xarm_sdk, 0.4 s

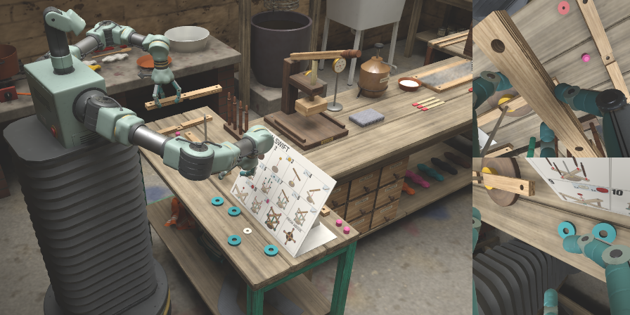R 441 -391 937, 5 56 -83, -50 -70 -50, 102, tips 0 -85 146, 20 12 147, -60 34 147. L 463 133 1002, 0 -2 -100, 12 99 -2, 57, tips 0 13 145, 39 -29 147, -39 -29 147. Base. Camera -444 -1514 1959, 51 65 -56, 78 -62 -1
right.set_servo_cartesian([440.7, -390.7, 937.0, -148.6, 14.2, -26.8])
right.set_gripper_position(610)
right.move_thumb(0.0, -85.2, 145.8)
right.move_index(19.9, 11.6, 146.6)
right.move_middle(-59.9, 34.1, 147.0)
left.set_servo_cartesian([463.4, 133.4, 1001.7, -178.7, 0.0, 173.1])
left.set_gripper_position(338)
left.move_thumb(0.0, 12.5, 144.6)
left.move_index(38.6, -28.7, 146.6)
left.move_middle(-38.8, -28.6, 146.8)
base.move(0.0, 0.0, 0.0)

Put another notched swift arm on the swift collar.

right.set_servo_cartesian([440.7, -390.8, 937.2, -148.6, 14.1, -26.8])
right.move_thumb(0.0, -84.9, 146.1)
right.move_index(19.9, 12.0, 146.8)
right.move_middle(-59.9, 34.2, 146.9)
left.set_servo_cartesian([445.0, 18.5, 1047.7, -178.0, 0.0, 172.7])
left.set_gripper_position(250)
left.move_thumb(0.0, 2.4, 139.1)
left.move_index(38.4, -22.4, 146.5)
left.move_middle(-38.2, -22.0, 146.7)
